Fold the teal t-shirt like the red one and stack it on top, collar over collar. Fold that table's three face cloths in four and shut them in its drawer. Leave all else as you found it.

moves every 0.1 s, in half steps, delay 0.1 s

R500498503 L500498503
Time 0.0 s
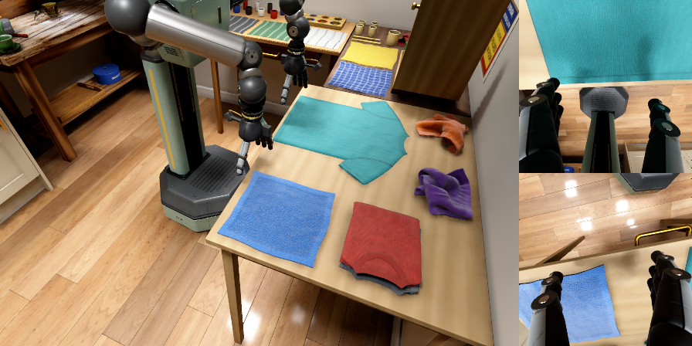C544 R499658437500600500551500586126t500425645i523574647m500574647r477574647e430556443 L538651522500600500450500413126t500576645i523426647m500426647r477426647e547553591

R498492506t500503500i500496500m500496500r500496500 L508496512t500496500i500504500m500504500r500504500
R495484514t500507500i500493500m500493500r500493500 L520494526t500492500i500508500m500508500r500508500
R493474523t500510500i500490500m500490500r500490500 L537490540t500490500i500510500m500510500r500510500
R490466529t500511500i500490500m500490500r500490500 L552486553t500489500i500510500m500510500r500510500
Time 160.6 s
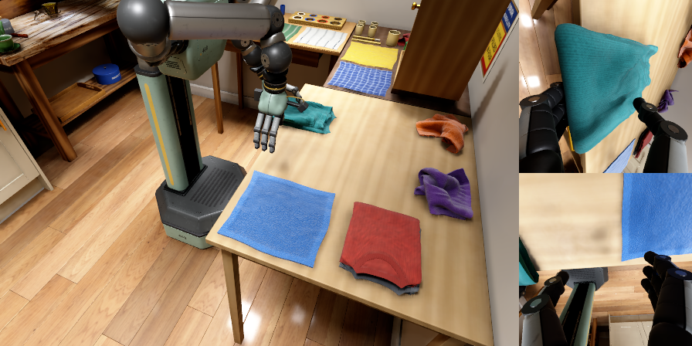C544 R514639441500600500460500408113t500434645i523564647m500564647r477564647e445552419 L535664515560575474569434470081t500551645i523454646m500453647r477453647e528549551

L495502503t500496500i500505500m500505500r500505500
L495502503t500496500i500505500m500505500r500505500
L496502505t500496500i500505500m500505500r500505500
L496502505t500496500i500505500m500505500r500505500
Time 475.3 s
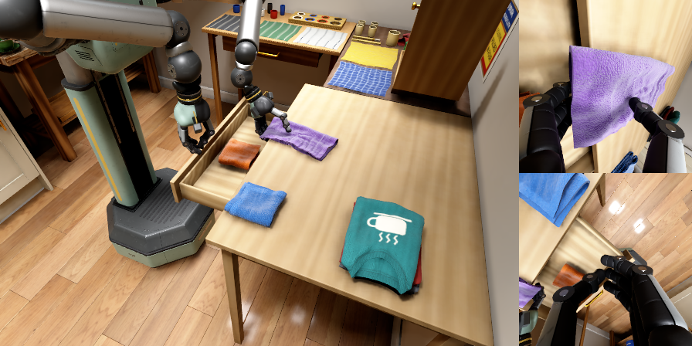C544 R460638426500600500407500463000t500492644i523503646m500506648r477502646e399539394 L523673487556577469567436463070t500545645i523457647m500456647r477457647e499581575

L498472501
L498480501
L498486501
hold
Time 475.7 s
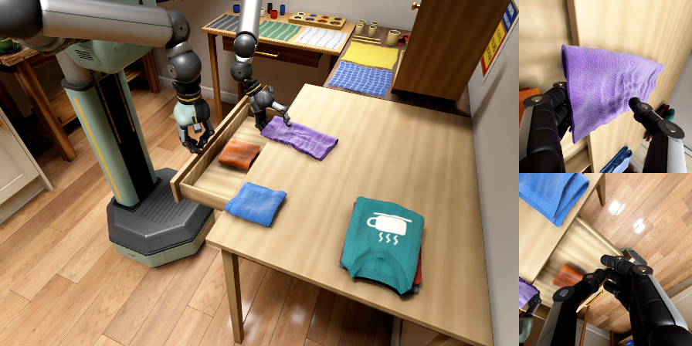C544 R460638426500600500407500463000t500492644i523503646m500506648r477502646e399539394 L523667487556577469567436463070t500545645i523457647m500456647r477457647e499577576

hold
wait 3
L500500500
hold
hold
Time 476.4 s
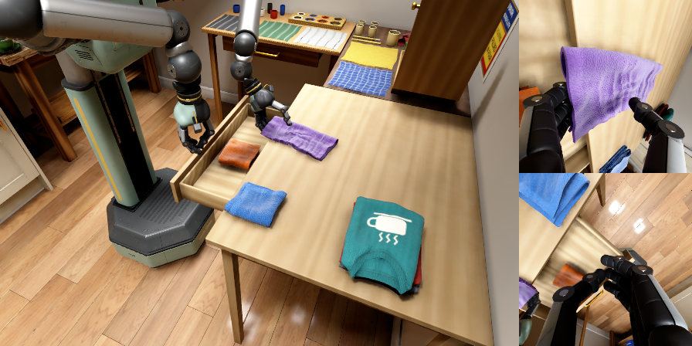C544 R460638426500600500407500463000t500492644i523503646m500506648r477502646e399539394 L523666487556577469567436463070t500545645i523457647m500456647r477457647e499577576

hold
L496498502t500496500m500503500r500503500
L494498502t500493500m500507500r500507500
L493498503t500490500m500510500r500510500
L492500506t500488500m500511500r500511500
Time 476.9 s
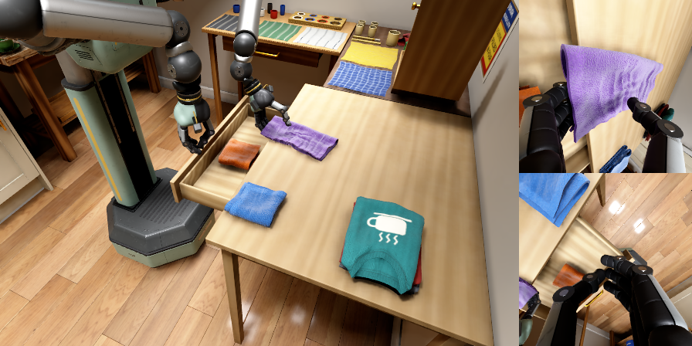C544 R460638426500600500407500463000t500492644i523503646m500506648r477502646e399539394 L523666487556577469567436463063t500541645i523457647m500460647r477461647e499577576

L492500506t500488500m500512500r500512500
L493500505t500488500m500512500r500512500
L493498503t500488500m500505500r500512500
L493498503t500488500m500498500r500512500
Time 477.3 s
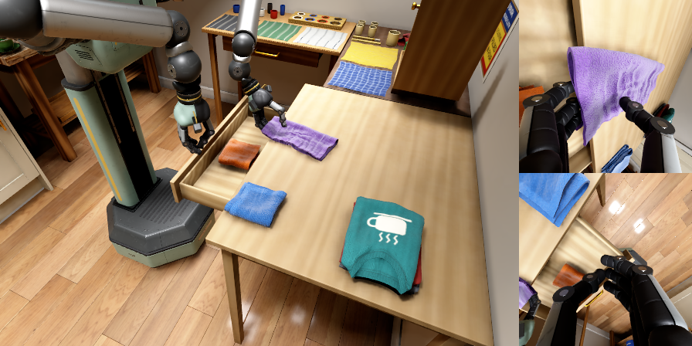C544 R460638426500600500407500463000t500492644i523503646m500506648r477502646e399539394 L521666488556577469567436463039t500528645i523457647m500472647r477474647e499577576

L493500503t500488500m500496499r500502499
L493500505t500493500m500503499r500503499
L493500505t500495498i500505500m500509499r500504499
L493500505t500496498i500507500m500510499r500506499
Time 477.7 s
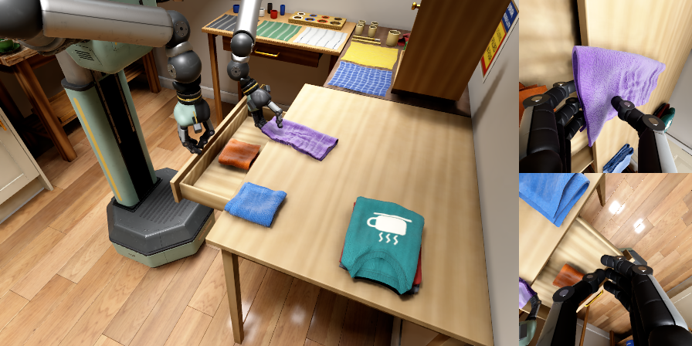C544 R460638426500600500407500463000t500492644i523503646m500506648r477502646e399539394 L520667489556577469567436463027t500517645i523457647m500472647r477480647e499577576

L492500506t500497500i500502500m500501500r500502500
L491500504t500497501i500503500m500501500r500504500
L493500503i500505500m500503501r500504501
L493502505i500509500m500508501
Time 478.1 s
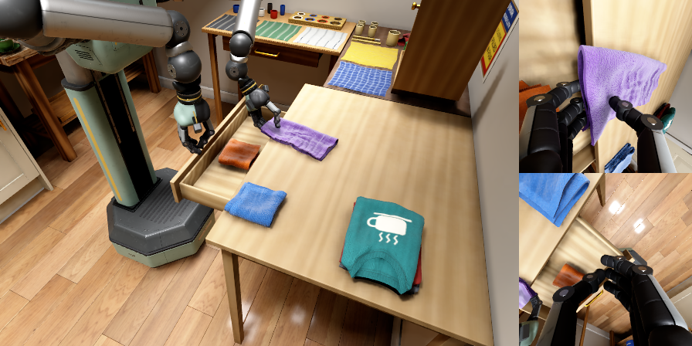C544 R460638426500600500407500463000t500492644i523503646m500506648r477502646e399539394 L519667489556577469567436463019t500514644i523462647m500477646r477484646e499578577

L495502504i500511500m500510500r500504500
L495502504t500499500i500512500m500506500
L494502502i500512499m500506499
L493502503i500512500
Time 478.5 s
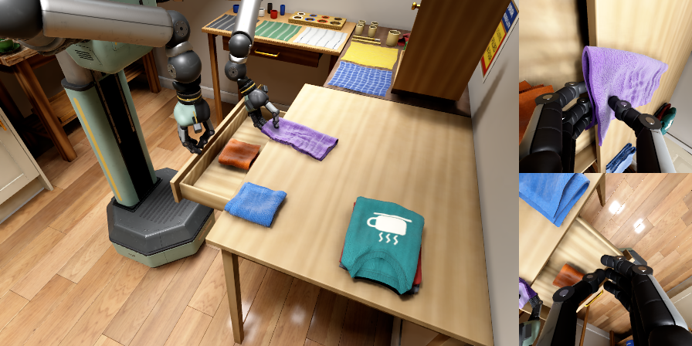C544 R460638426500600500407500463000t500492644i523503646m500506648r477502646e399539394 L518668490556577469567436463009t500513645i523474647m500486647r477488647e499578577

L493502505i500512500m500503500
L493504505t500498499i500502500r500502499
Lt500489496i500502498m500506498r500507498
L494502502t500482492i500504497m500509496r500510496
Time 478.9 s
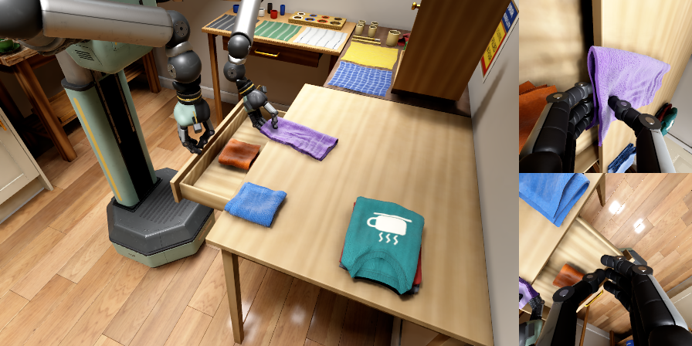C544 R460638426500600500407500463000t500492644i523503646m500506648r477502646e399539394 L517669490556577469567436463006t500512645i523484647m500488647r477489646e499579577

Lt500486494i500503498m500508497r500507498
Lt500490496m500507498r500503499
Lt500493497i500499501m500507498
Lt500495498i500498501m500506498r500499501
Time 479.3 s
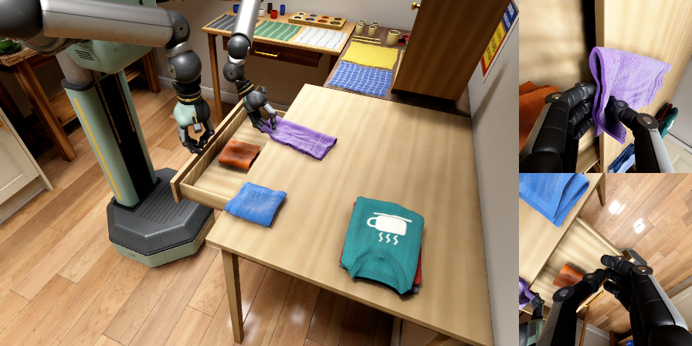C544 R460638426500600500407500463000t500492644i523503646m500506648r477502646e399539394 L516669490556577469567436463003t500508644i523485645m500487647r477495645e499579577

Lt500496498i500497501
Lt500497499m500505499r500498501
Lt500499500i500500501m500501499r500497501
Li500505501m500508497r500494501
Lt500499500m500509497
hold
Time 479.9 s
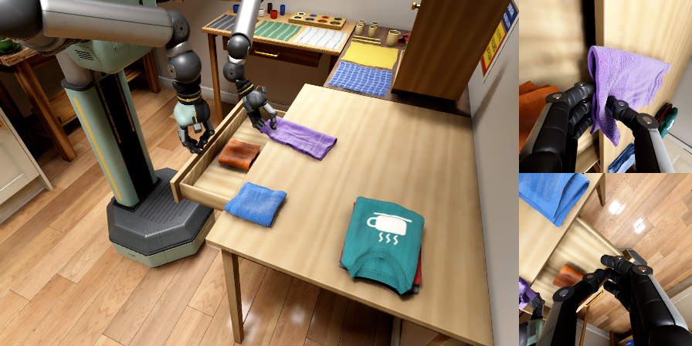C544 R460638426500600500407500463000t500492644i523503646m500506648r477502646e399539394 L516669490556577469567436463003t500509644i523486646m500487647r477491646e499579577

hold
hold
hold
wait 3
L503486501502500504500
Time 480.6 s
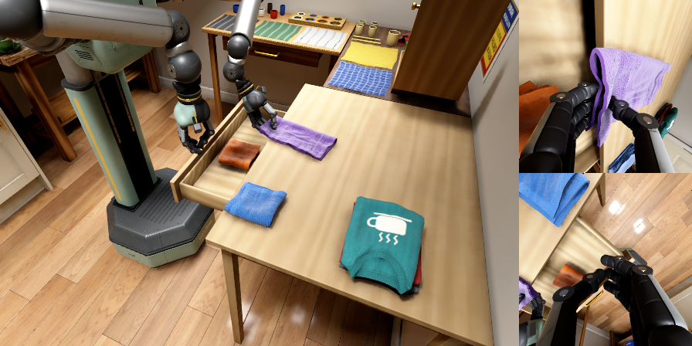C544 R460638426500600500407500463000t500492644i523503646m500506648r477502646e399539394 L516669490556577469567436463003t500509645i523489646m500488647r477489646e499579577

L504474500504500509500
L508458499508500514500
L510448498510500518500
L509444496510500518500
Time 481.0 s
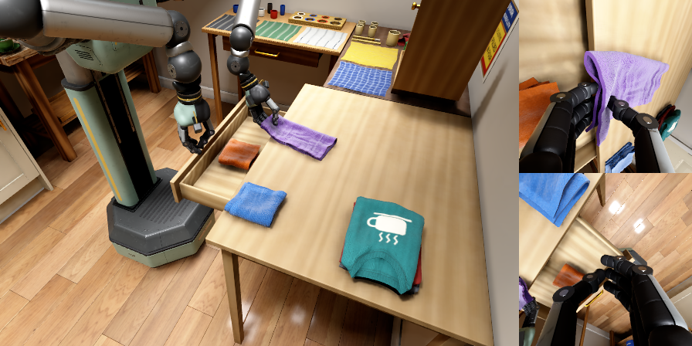C544 R460638426500600500407500463000t500492644i523503646m500506648r477502646e399539394 L518663490550582472572443461003t500509645i523489647m500488647r477489646e499575577

L508444499510500518500e499456487
L508444499511504515500
L508444499511506515500
L508444499513506514500
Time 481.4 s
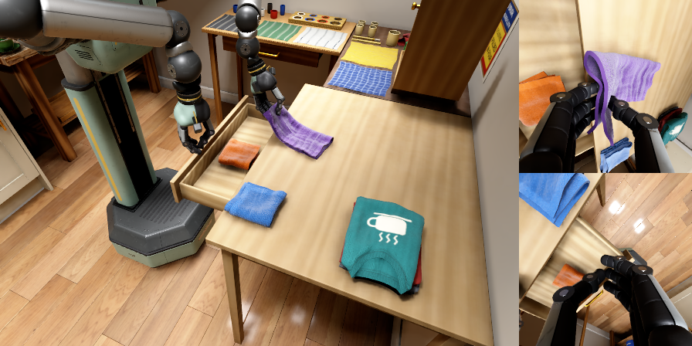C544 R460638426500600500407500463000t500492644i523503646m500506648r477502646e399539394 L520651490539589478578455456003t500509645i523489647m500488647r477489646e499566575

L510444498512508512500
L508446499510508513500e492454482
L506446499510508513500e489442479
L504442500512508512500e484438474
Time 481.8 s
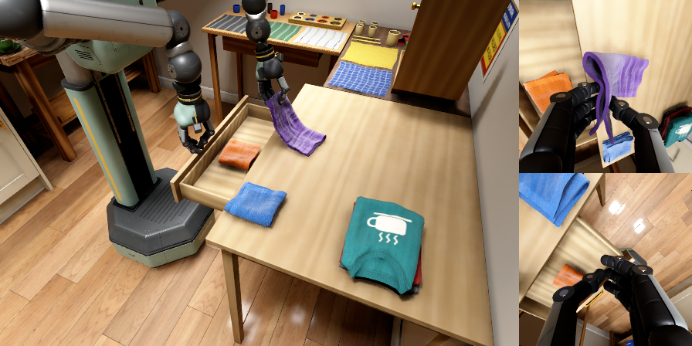C544 R460638426500600500407500463000t500492644i523503646m500506648r477502646e399539394 L522639489528594484579467448003t500509645i523489647m500488647r477489646e498557572

L503444503512508512500e483442475
L502448504508512509500e481446482
L500450504508518508500e480448485
L497450508508520508500e477448488
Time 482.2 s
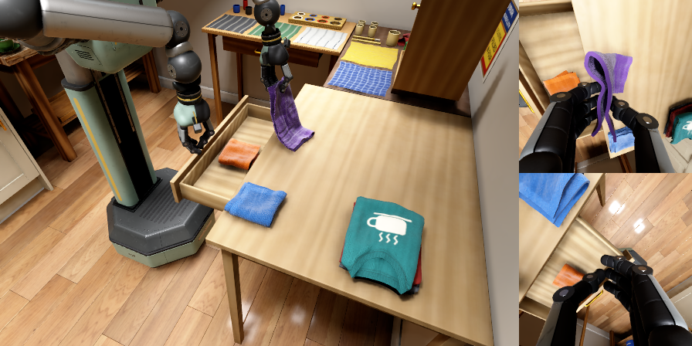C544 R460638426500600500407500463000t500492644i523503646m500506648r477502646e399539394 L522628489520597489577478440003t500509645i523489647m500488647r477489646e494544568

L495446509507520506500e476448489
L493446509507520506500e478456490
L494448511507520506500e477460488
L492454512508522508500e475458487
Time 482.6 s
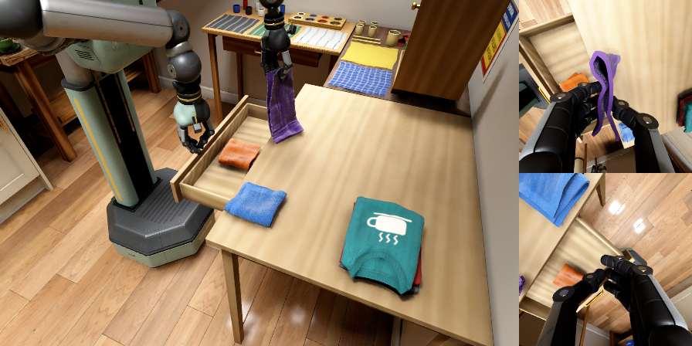C544 R460638426500600500407500463000t500492644i523503646m500506648r477502646e399539394 L521617491513599491567485428003t500509645i523489647m500488647r477489646e489533567

L490460513507522506500e478466485
L490468513507520506500
L489478514507520506500
L489488514506520504500
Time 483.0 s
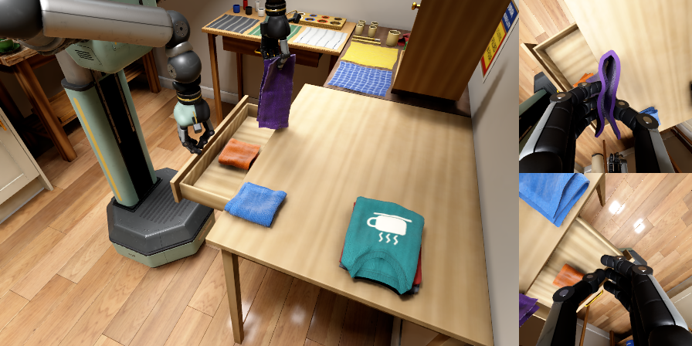C544 R460638426500600500407500463000t500492644i523503646m500506648r477502646e399539394 L519609493507600495555492417003t500509645i523489647m500488647r477489646e485525565

L490494511503522503500
L488498512503522503500
L487500515503522501500
L485500515501522502500
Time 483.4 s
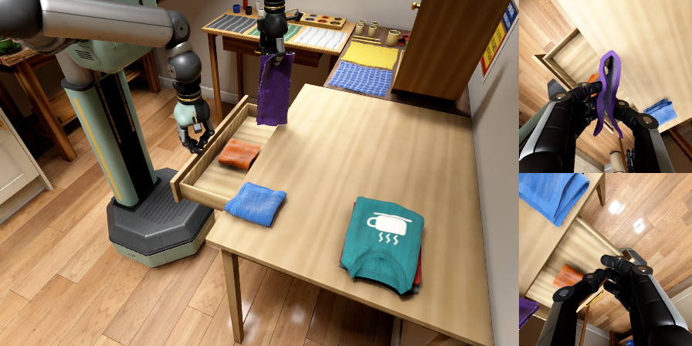C544 R460638426500600500407500463000t500492644i523503646m500506648r477502646e399539394 L517608496504600497541496409003t500510645i523489647m500488647r477489646e483524565

L483500516501522502500
L483500516501524502500
L483500516501522502500
L483500516503522501500
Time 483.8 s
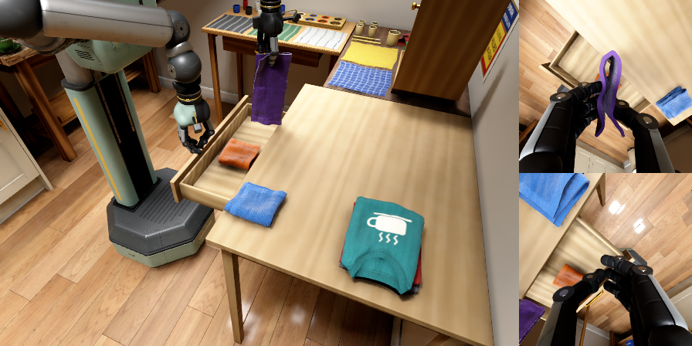C544 R460638426500600500407500463000t500492644i523503646m500506648r477502646e399539394 L514608499503600497525497403003t500510645i523489646m500489647r477489646e483523568

L481500517503522501500
L481500517501522502500
L483500516501522502500
L483500516503522501500
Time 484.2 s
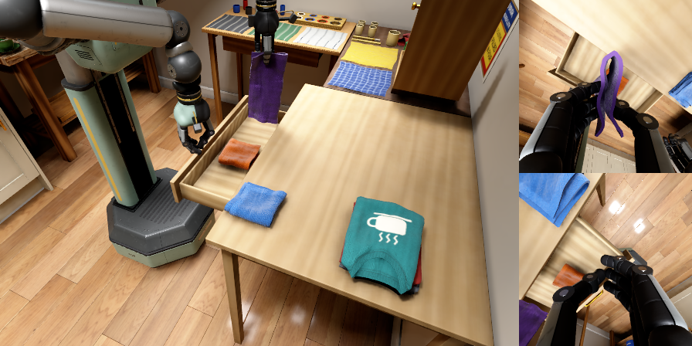C544 R460638426500600500407500463000t500492644i523503646m500506648r477502646e399539394 L510609502501600498508498400003t500510645i523489646m500489647r477489646e482521572

L482500514503522501500
L484500513501522502500
L484500513501522502500e493492505
L480504515501524502500
